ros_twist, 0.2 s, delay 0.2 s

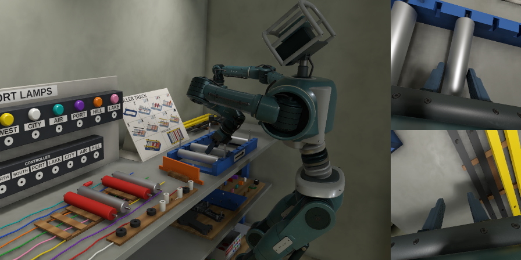R 528 -550 971, 0 0 -100, 90 -43 0, 44. L 396 -73 861, 55 -8 -83, -15 -99 0, 44. Base. Camera -70 1342 1365, 35 -90 -27, -93 -37 4

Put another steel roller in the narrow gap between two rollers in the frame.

right_twist: {linear: {x: 0.000, y: 0.000, z: 0.000}, angular: {x: 0.00, y: 0.00, z: 0.00}}
right_gripper: {position: 0.044}
left_twist: {linear: {x: 0.003, y: 0.003, z: 0.186}, angular: {x: 0.00, y: 0.00, z: 0.00}}
left_gripper: {position: 0.044}
cmd_vel: {linear: {x: 0.000, y: 0.000}, angular: {z: 0.00}}
